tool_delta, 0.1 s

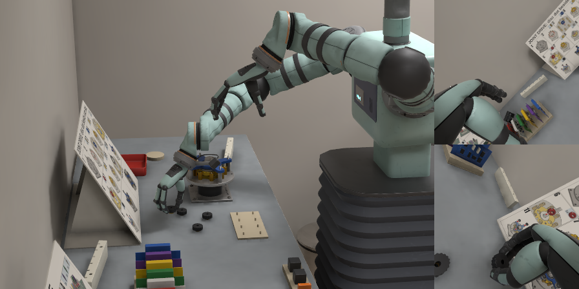R -118 803 1741, 0 100 1, -81 0 -59, 21, tips 13 22 104, 18 56 105, 3 55 105. L 48 455 1462, 0 100 0, 99 0 11, 81, tips 13 10 103, 18 -89 104, 3 -90 105. Base. Camera 859, 0 34 94, 100 0 0

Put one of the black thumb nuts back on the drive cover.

R499498499500500497485t501509498i500494498m500497499 L500500500500500500500 B500500500
